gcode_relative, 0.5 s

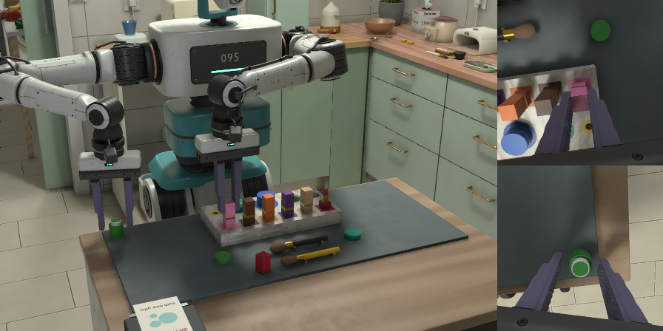R 333 -349 40, 0 0 -100, -27 -96 0, 51. L 443 -120 88, 0 -1 -100, -1 -100 1, 21. Base. Camera 1631 -549 698, -86 35 -38, 38 93 -1

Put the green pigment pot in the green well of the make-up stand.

T1 G91 G1 X0.2 Y0.0 Z0.3 A0.0 B0.0 C0.0 S24.7
T2 G91 G1 X0.0 Y0.1 Z-2.8 A0.0 B0.0 C0.0 S32.3
